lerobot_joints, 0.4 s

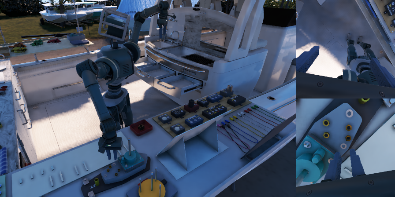R joints -24 120 -37 82 -35 43 37, 291 -643 96, 0 0 -100, -96 -27 0, 20. L joints -1 141 36 93 -33 108 -148, 312 276 536, 0 0 -100, 0 -100 0, 110. Torso joints 509. Base. Camera 689 -1257 865, -27 82 -51, 95 31 0
{"right_j1.pos": -23.7, "right_j2.pos": 120.3, "right_j3.pos": -36.7, "right_j4.pos": 82.4, "right_j5.pos": -34.7, "right_j6.pos": 43.1, "right_j7.pos": 37.1, "right_grip.pos": 18, "left_j1.pos": -0.6, "left_j2.pos": 141.2, "left_j3.pos": 36.5, "left_j4.pos": 93.4, "left_j5.pos": -32.5, "left_j6.pos": 108.5, "left_j7.pos": -148.2, "left_grip.pos": 100, "t1.pos": 508.6, "forward.pos": 0.0, "left.pos": 0.0, "turn_left.pos": 0.0}

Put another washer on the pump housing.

{"right_j1.pos": -30.8, "right_j2.pos": 120.6, "right_j3.pos": -34.1, "right_j4.pos": 79.8, "right_j5.pos": -29.2, "right_j6.pos": 41.5, "right_j7.pos": 51.0, "right_grip.pos": 18, "left_j1.pos": -0.7, "left_j2.pos": 141.3, "left_j3.pos": 36.5, "left_j4.pos": 93.2, "left_j5.pos": -32.5, "left_j6.pos": 108.6, "left_j7.pos": -148.3, "left_grip.pos": 100, "t1.pos": 508.1, "forward.pos": -0.2, "left.pos": -0.1, "turn_left.pos": 0.0}
